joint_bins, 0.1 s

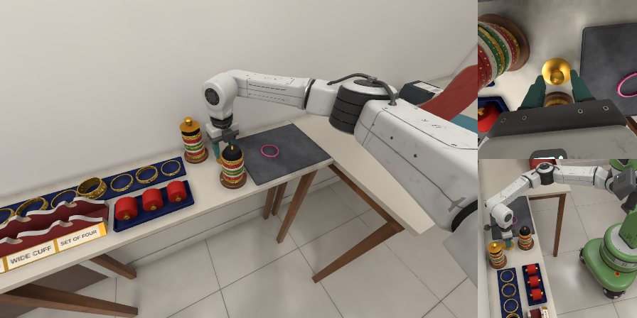R joints 50 80 -91 70 -99 86 30, 894 -116 938, 0 -1 -100, -17 -99 1, 49. Torso joints 454. Base. Camera 504 143 1377, 53 -45 -72, -64 -77 0

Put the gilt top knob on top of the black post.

127 127 127 126 127 126 127 115 128 128 128 128
